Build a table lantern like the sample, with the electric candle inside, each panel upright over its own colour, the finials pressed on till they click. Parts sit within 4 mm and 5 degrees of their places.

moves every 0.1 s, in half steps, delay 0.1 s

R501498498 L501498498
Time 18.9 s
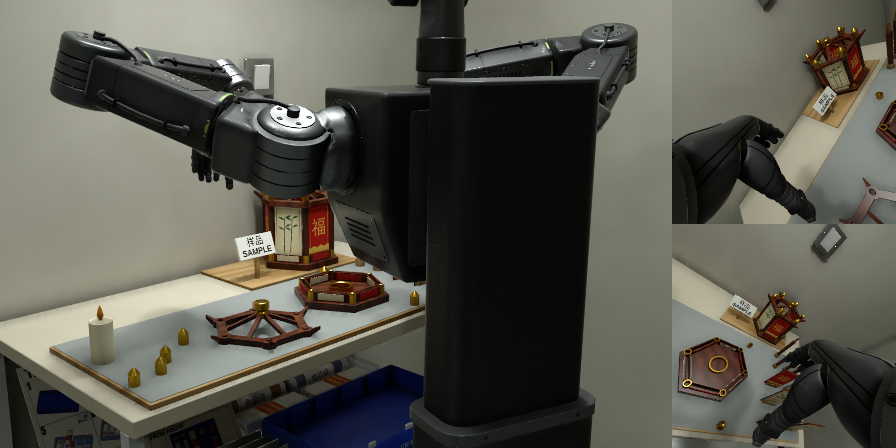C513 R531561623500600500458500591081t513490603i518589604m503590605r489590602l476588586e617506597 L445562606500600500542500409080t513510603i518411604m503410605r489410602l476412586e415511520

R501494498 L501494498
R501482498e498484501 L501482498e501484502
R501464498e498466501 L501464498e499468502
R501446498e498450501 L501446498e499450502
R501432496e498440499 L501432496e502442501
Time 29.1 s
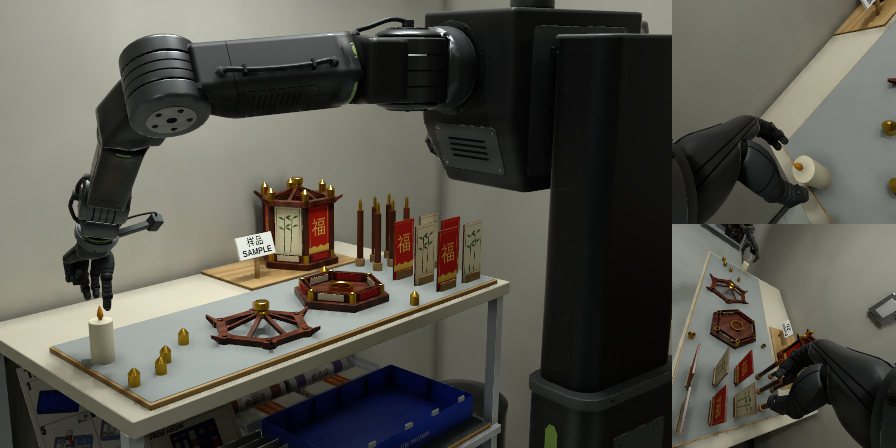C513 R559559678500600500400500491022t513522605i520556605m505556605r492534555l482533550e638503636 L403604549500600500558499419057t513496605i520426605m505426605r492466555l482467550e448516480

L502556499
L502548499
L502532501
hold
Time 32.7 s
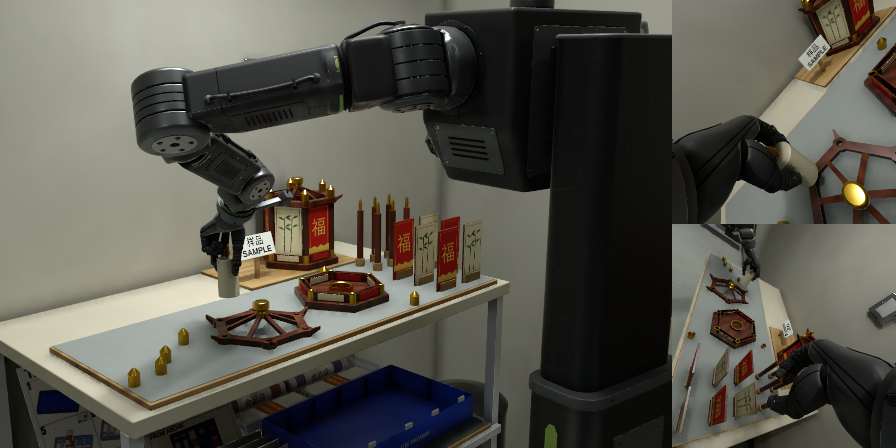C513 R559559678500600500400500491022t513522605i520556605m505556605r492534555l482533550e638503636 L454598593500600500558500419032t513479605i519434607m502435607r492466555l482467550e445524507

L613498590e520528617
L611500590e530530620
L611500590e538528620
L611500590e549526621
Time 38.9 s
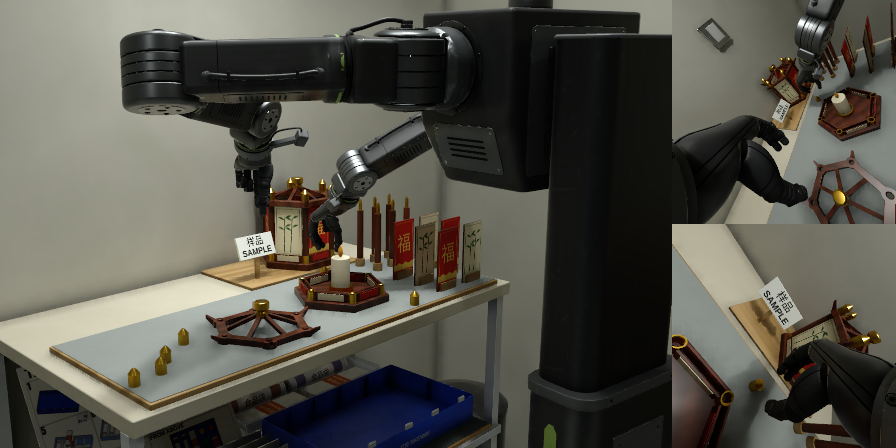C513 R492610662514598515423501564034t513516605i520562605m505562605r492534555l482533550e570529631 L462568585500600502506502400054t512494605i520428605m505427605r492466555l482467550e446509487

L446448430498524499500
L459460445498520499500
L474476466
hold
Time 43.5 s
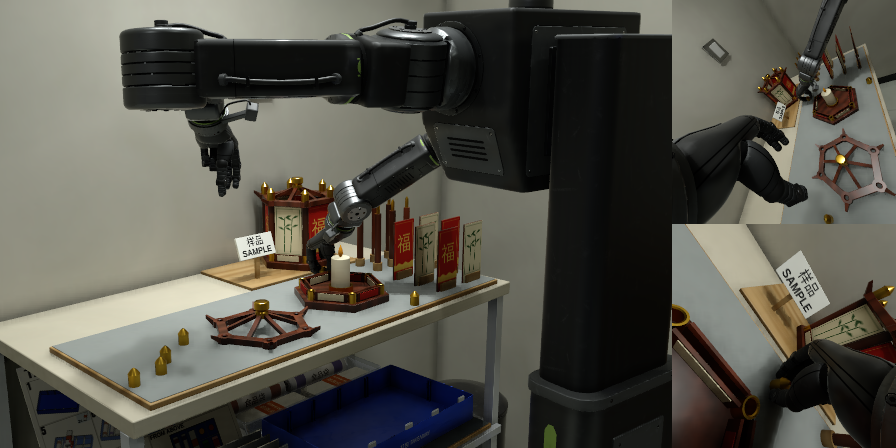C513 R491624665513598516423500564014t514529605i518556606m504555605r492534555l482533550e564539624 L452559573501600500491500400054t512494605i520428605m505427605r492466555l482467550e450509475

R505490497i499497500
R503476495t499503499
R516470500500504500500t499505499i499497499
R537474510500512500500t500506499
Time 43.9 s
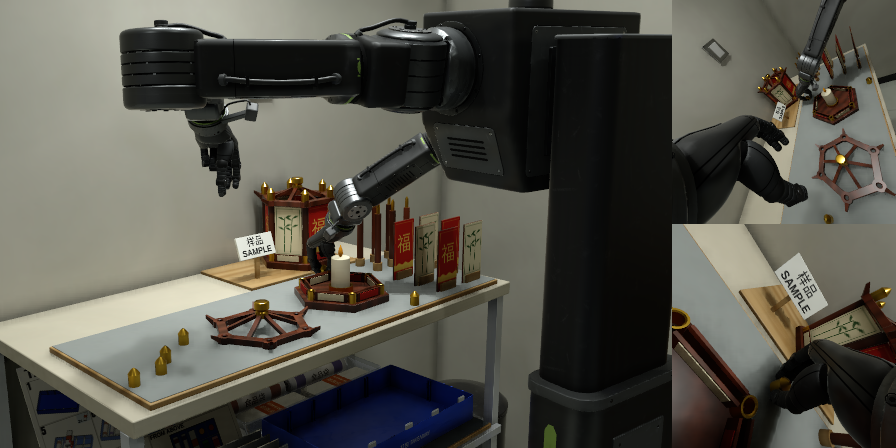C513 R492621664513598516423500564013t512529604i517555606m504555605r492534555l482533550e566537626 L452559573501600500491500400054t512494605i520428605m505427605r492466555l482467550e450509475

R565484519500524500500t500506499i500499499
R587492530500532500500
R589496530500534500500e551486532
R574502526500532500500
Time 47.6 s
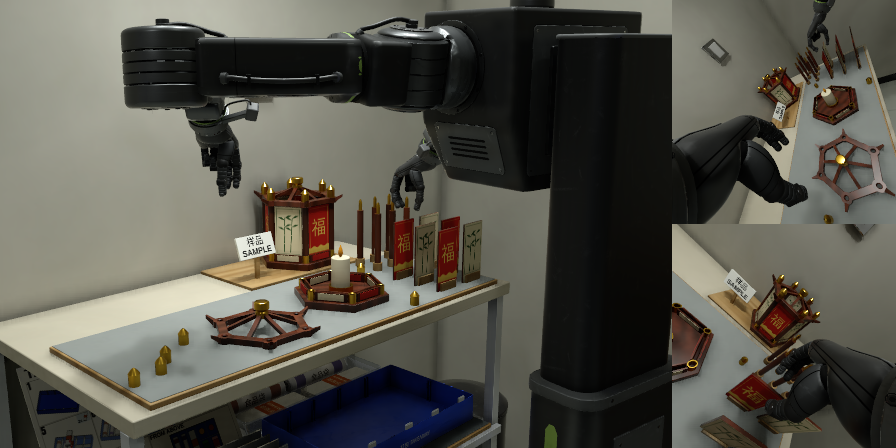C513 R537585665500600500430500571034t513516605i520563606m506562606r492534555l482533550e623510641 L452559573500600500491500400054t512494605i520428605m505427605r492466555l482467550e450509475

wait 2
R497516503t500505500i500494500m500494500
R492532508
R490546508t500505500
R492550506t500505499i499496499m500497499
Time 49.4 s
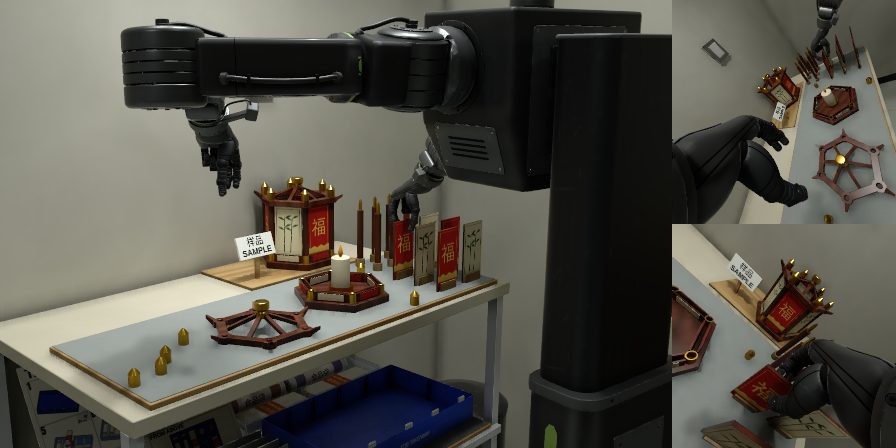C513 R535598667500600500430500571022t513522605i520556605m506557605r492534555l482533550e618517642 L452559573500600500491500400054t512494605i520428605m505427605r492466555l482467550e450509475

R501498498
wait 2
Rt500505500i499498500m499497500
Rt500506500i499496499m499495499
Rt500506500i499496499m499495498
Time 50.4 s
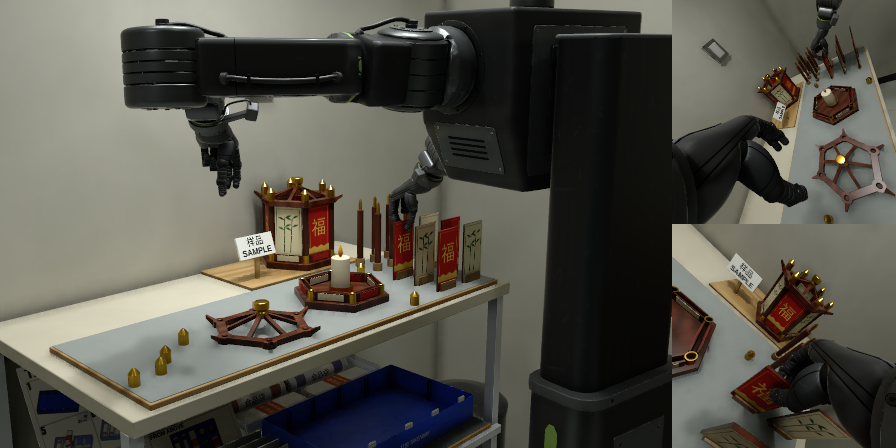C513 R535598667500600500430500571004t514533604i518550604m504549603r492534555l482533550e618517642 L452559573500600500491500400054t512494605i520428605m505427605r492466555l482467550e450509475

Rt501508498i500495499m500496499
Rt500508498m500496498
Rt500509497m500495497
Rt500511496
Rt500512495
Rt500513494
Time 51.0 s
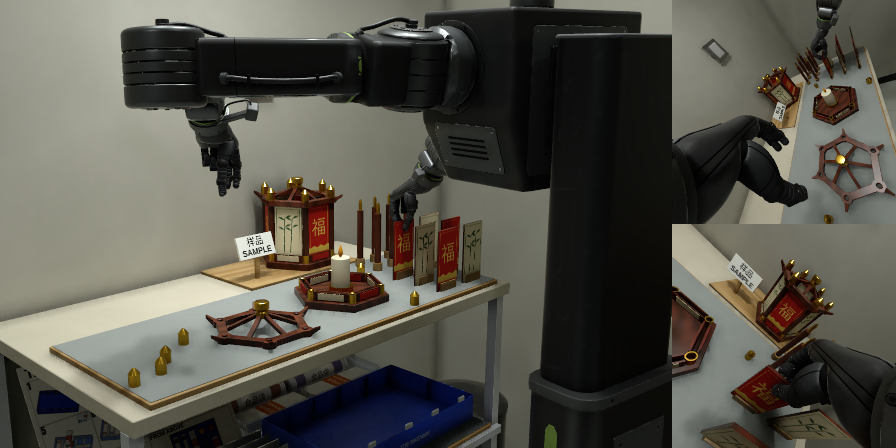C513 R535598667500600500430500571000t514536604i518548605m503548603r492534555l482533550e618517642 L452559573500600500491500400054t512494605i520428605m505427605r492466555l482467550e450509475

hold
R502490499
R502472499e499480502
R502448499500496500500
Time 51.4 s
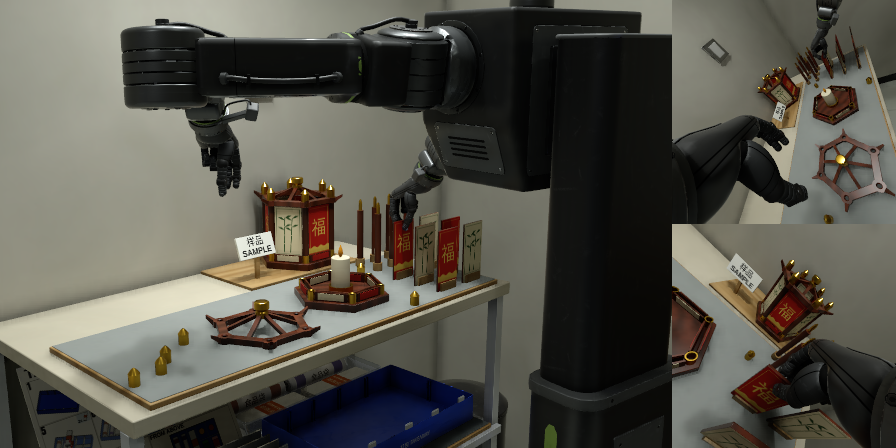C513 R535597667500600500430500571000t513536603i519549605m503548603r492534555l482533550e618517642 L452559573500600500491500400054t512494605i520428605m505427605r492466555l482467550e450509475

R501426498500490500500
R487420494501482498500
R459426489502474499500
R432444482503466497500
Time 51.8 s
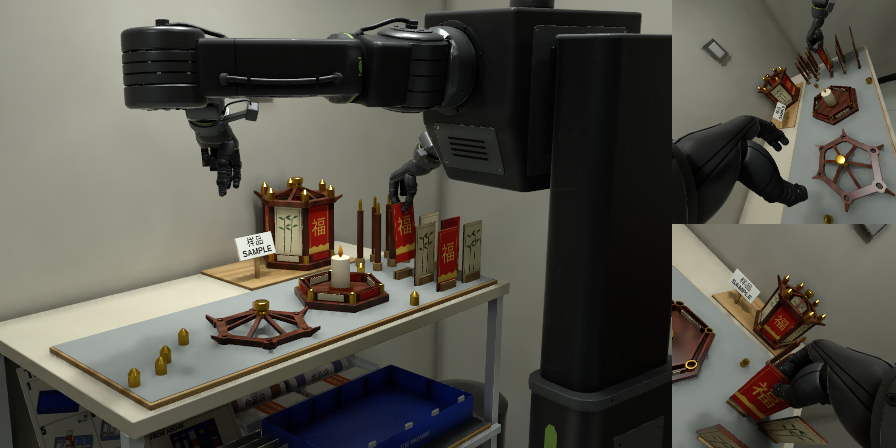C513 R532584666501600501423500563000t514537603i519549605m503548602r492534555l482533550e619510642 L453559573500600500491500400054t512494605i520428605m505427605r492466555l482467550e450509475

R413464479505460497500e424470507
R397480475505456497500
R386490470504454499500
R383494458504454499500
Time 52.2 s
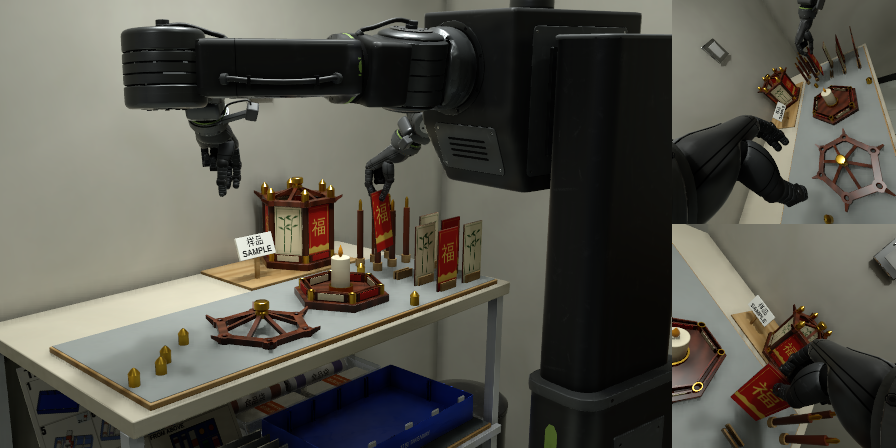C513 R517581663502600503411500546000t514537603i519549605m503548602r492534555l482533550e606506643 L452559573500600500491500400054t512494605i520428605m505427605r492466555l482467550e450509475

R383496448504454499500
R393498434506454500500e398506485
R403498420506454502500e411506483
R415498407506454502500e422508481
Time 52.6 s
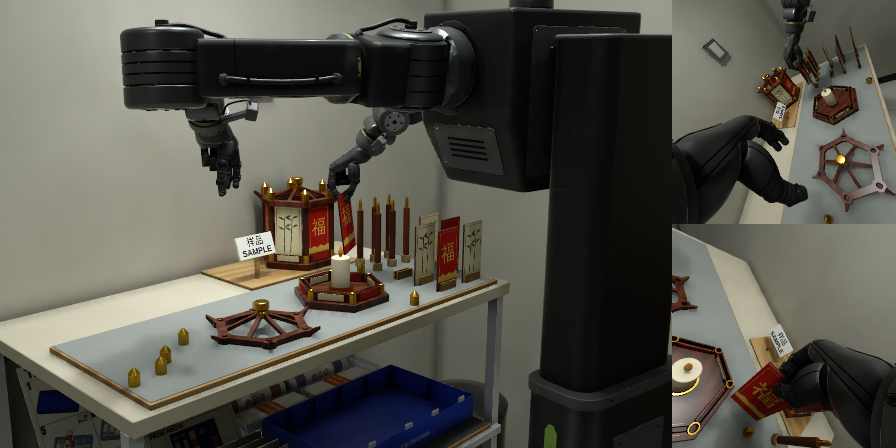C513 R497580652502600507402500518000t514537603i519549605m503548602r492534555l482533550e589506641 L452559573500600500491500400054t512494605i520428605m505427605r492466555l482467550e450509475

R427498394506454502500e435506481
R439500388506454502500e441506480
R449500389506454502500 Le501496502
R457502397504456501500
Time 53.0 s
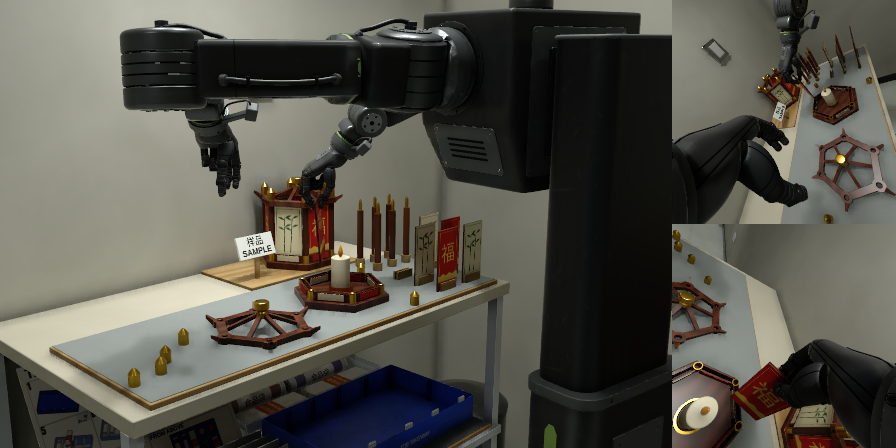C513 R487581637499599510400500495000t514537603i519549605m503548602r492534555l482533550e579507638 L452559573500600500491500400054t512494605i520428605m505427605r492466555l482467550e450509475

R463504407504464501500
R473514429502472501500
R484524452502482501500
R495528474502488501500
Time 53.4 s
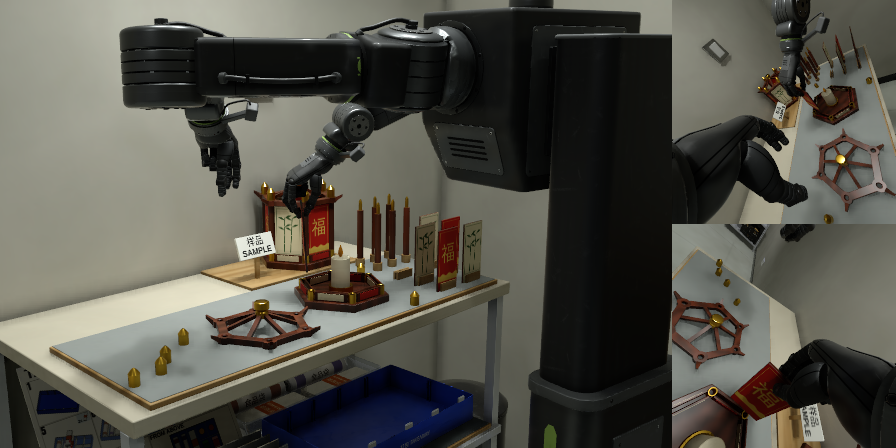C513 R481583624498599512403500478000t514537603i519549605m503548602r492534555l482533550e573509635 L452559573501600500491500400054t512494605i520428605m505427605r492466555l482467550e450508475

hold
hold
R502502499
hold
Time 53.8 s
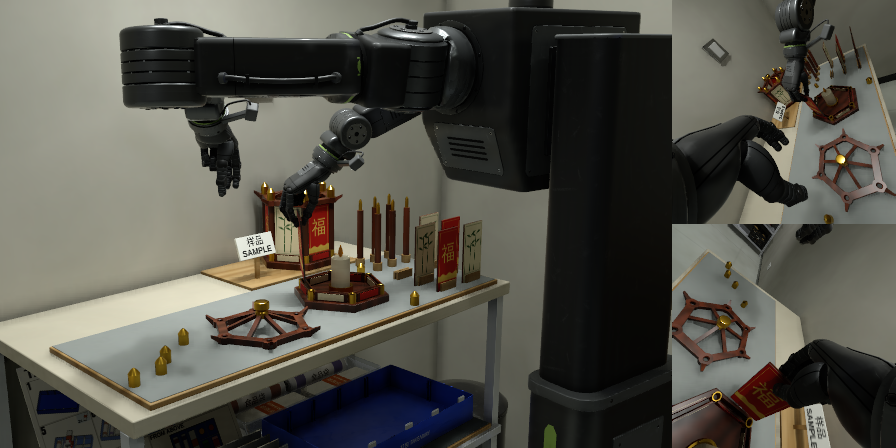C513 R481585623497599513403500475000t514537603i519549605m503548602r492534555l482533550e572510635 L452559573500600500491500400054t512494605i520428605m505427605r492466555l482467550e450508475

hold
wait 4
R506498500
hold
hold
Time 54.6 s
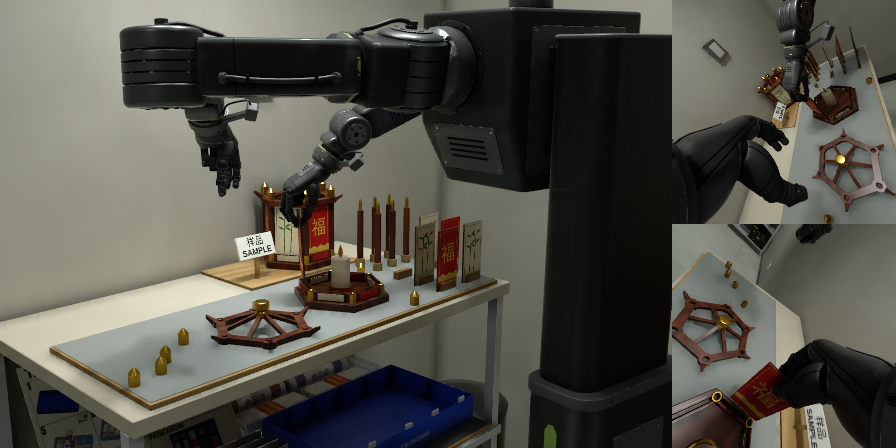C513 R481585623497599513403500475000t514537603i519549605m503548602r492534555l482533550e572510635 L452559573501600500491500400054t512494605i520428605m505427605r492466555l482467550e450508475

hold
hold
R512504501497494503500
R519508505492488506500
R523510506492484508500
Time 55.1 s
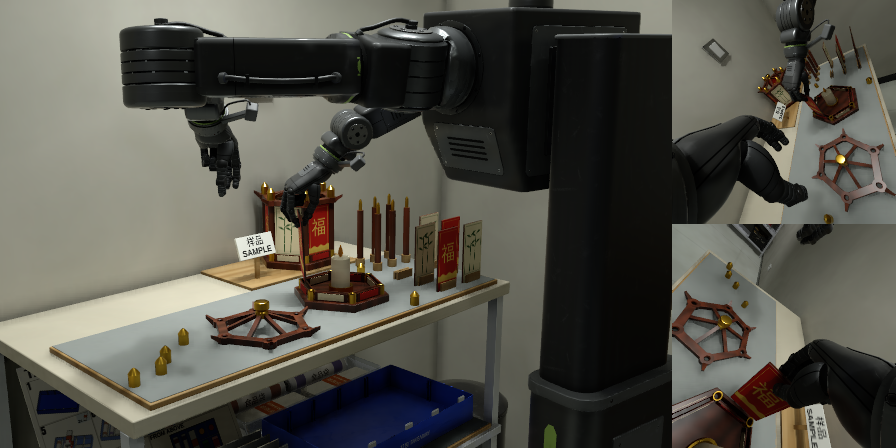C513 R482586623496599511404499473000t514537603i519549605m503548602r492534555l482533550e573512636 L452559573501600500491500400054t512494605i520428605m505427605r492466555l482467550e450508475

R523510506491484510500
R518508503494488509500
R515506504495490505500
R508506500
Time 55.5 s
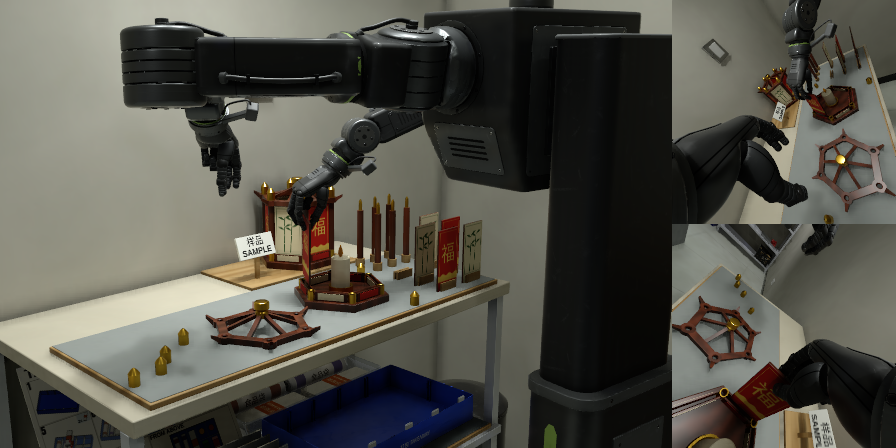C513 R485587624490599506407493465000t514537603i519549605m503548602r492534555l482533550e578516637 L452559573500600500491500400054t512494605i520428605m505427605r492466555l482467550e450508475

R506510500
R505510497
R505508497
R503506495
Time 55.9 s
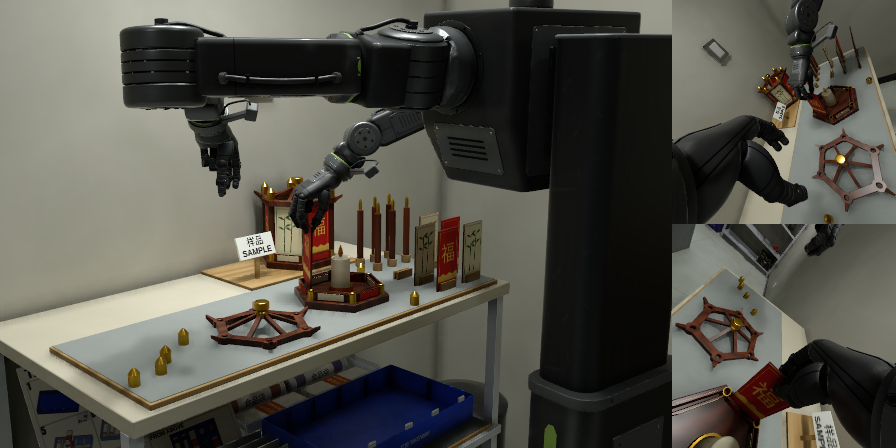C513 R485589624490599506407493464000t514537603i519549605m503548602r492534555l482533550e579518637 L452559573501600500491500400054t512494605i520428605m505427605r492466555l482467550e450508475

R504504493
R503502495498500501500
R502500501494500500500
R502502509490500497500
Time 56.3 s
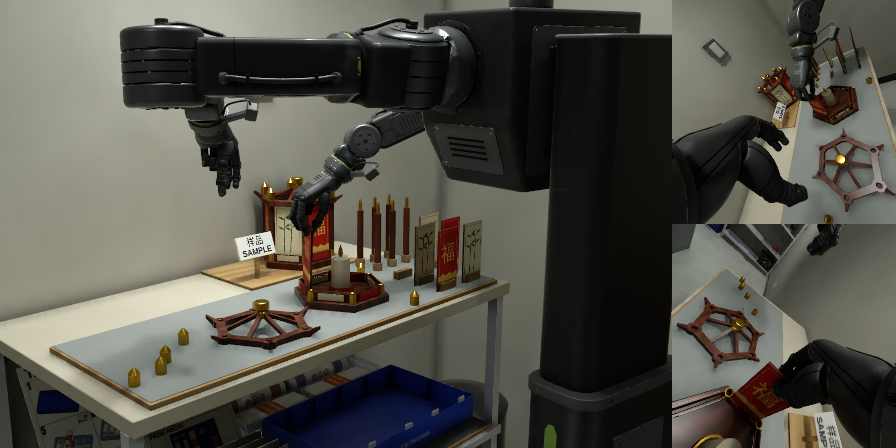C513 R485590623490599504407492464000t514537603i519549605m503548602r492534555l482533550e579519637 L452559573501600500491500400054t512494605i520428605m505427605r492466555l482467550e450508475

R501504513486500496500
R500508516485500496500
R498510516486500496500
R499514512490500497500
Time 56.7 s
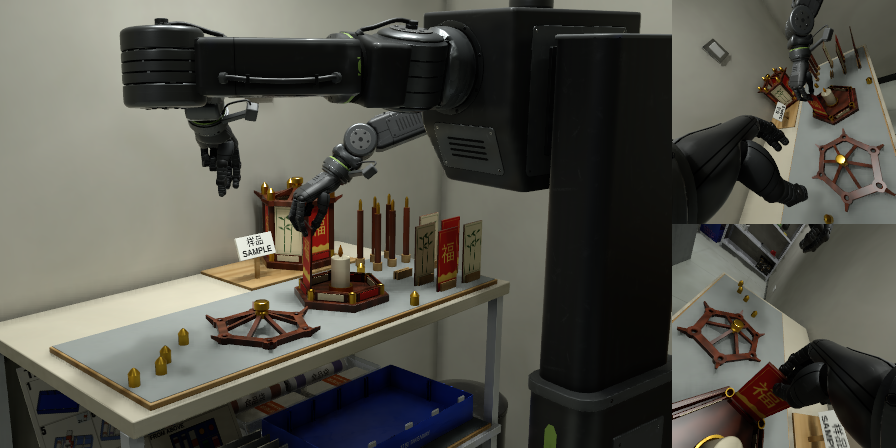C513 R485591625493600497407492465000t514537603i519549605m503548602r492534555l482533550e579524636 L452559573500600500491500400054t512494605i520428605m505427605r492466555l482467550e450508475

R500514508494500498500
R503514505
R503512503
hold
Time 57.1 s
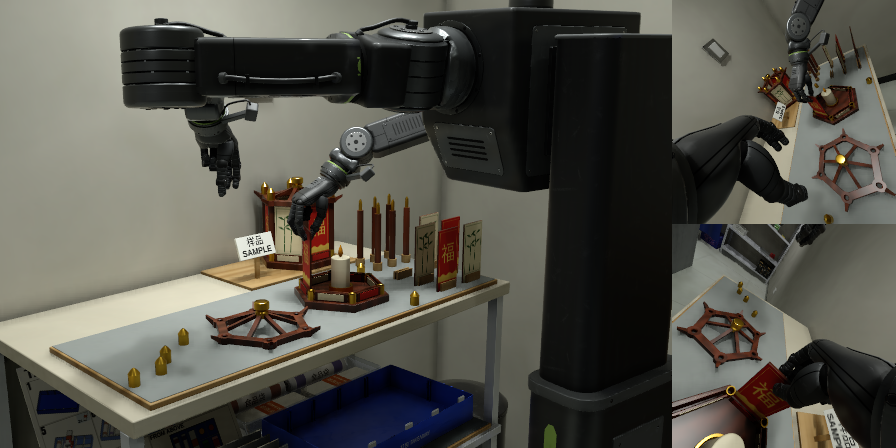C513 R484594627493600494407492465000t514537603i519549605m503548602r492534555l482533550e578527636 L452559573500600500491500400054t512494605i520428605m505427605r492466555l482467550e450508475

hold
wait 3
Rt499495500i500502500m500503500
Rt499496500i499503500m501503500
Rt500496500
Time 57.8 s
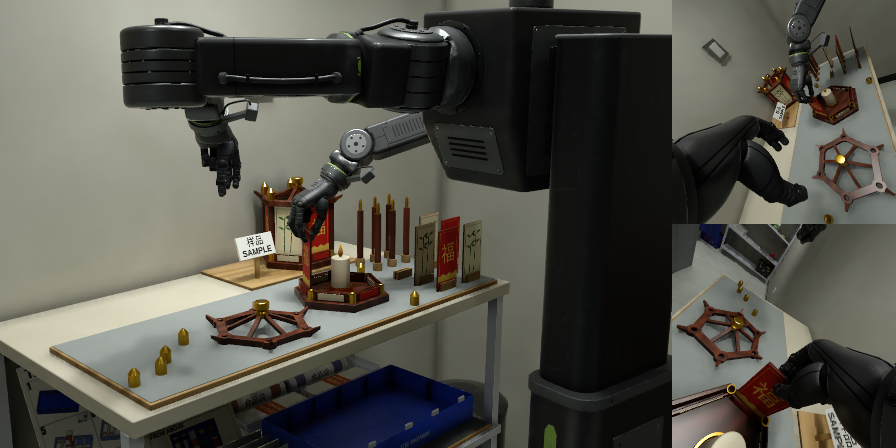C513 R484594627493600494407492465003t513535603i519550605m503549602r492534555l482533550e578528635 L452559573500600500491500400054t512494605i520428605m505427605r492466555l482467550e450508475

Rt500495500i499503500m500503500
Rt498493501m500504501
Rt497491501i500503500m500505502
Ri500503500
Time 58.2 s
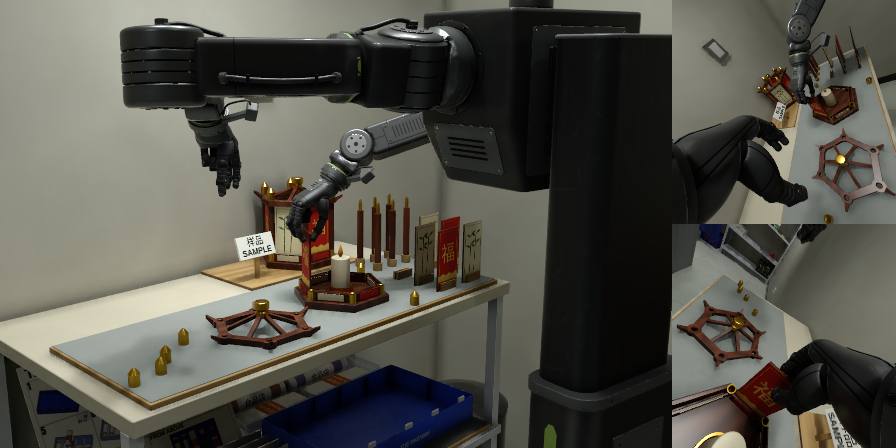C513 R484594627493600494407492465013t512528603i517554605m504554603r492534555l482533550e578528635 L452559573500600500491500400054t512494605i520428605m505427605r492466555l482467550e450508475

hold
Rt499499500m500501501
hold
hold
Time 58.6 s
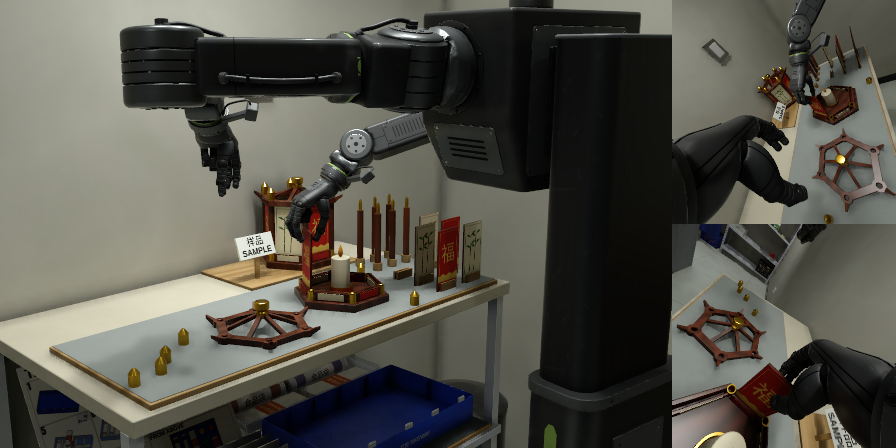C513 R484594627493600494407492465021t510523604i517556605m504557605r492534555l482533550e578528635 L452559573500600500491500400054t512494605i520428605m505427605r492466555l482467550e450508475

hold
hold
hold
R502478499t503499500i502500500m501500500e497484503
R504458499500502500500e500470508
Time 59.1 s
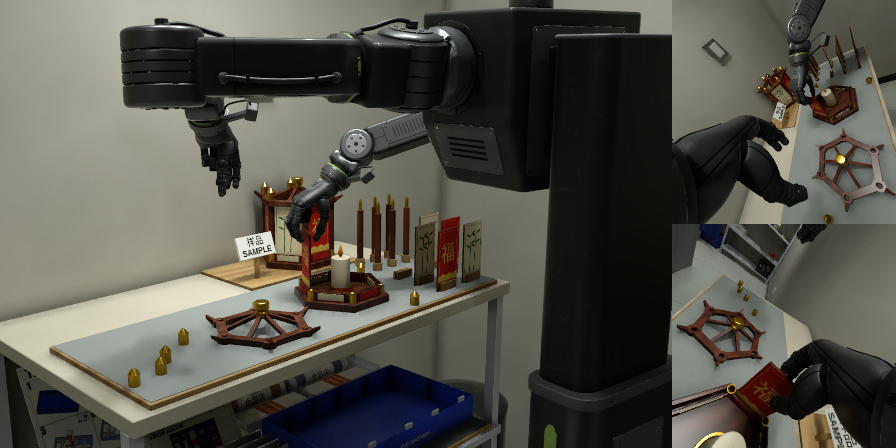C513 R484594627493600494407492465021t510523604i517556605m504557605r492534555l482533550e578527635 L452559573501600500491500400054t512494605i520428605m505427605r492466555l482467550e450509475

R508436502500506500500m501500500e513450514
R519430507500512500500e522442518
R543440518500518500500
R569460527501524498500
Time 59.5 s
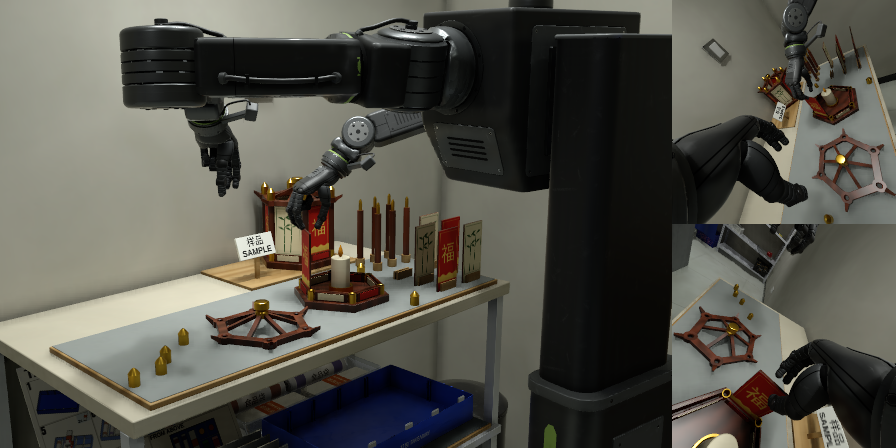C513 R486585627493600494405492469022t513523604i519556605m505557605r492534555l482533550e582518638 L452559573501600500491500400054t512494605i520428605m505427605r492466555l482467550e450508475

R581478532501532496500
R579488531501540496500
R575494530499544496500e553436510
R577496531499546496500e552448508
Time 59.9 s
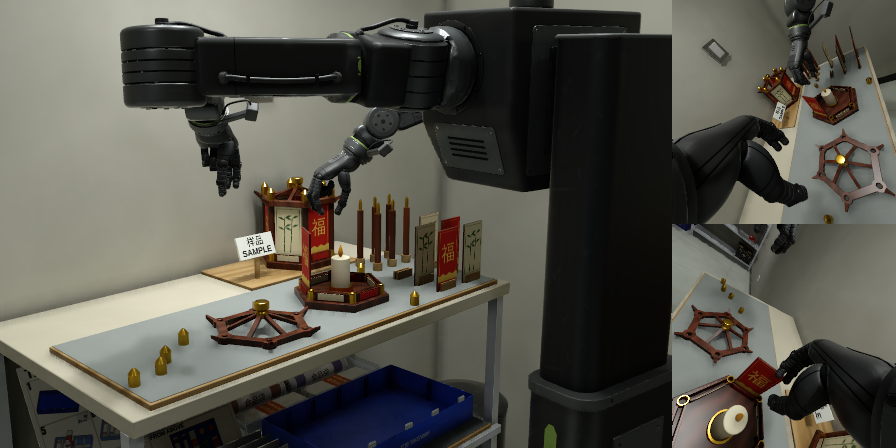C513 R497581633494600497401493487022t513522604i519556605m505557605r492534555l482533550e593508642 L452559573500600500491500400054t512494605i520428605m505427605r492466555l482467550e450509475

R582498532499548496500
R588496534499550496500
R595498538499550496500
R599498541501550496500
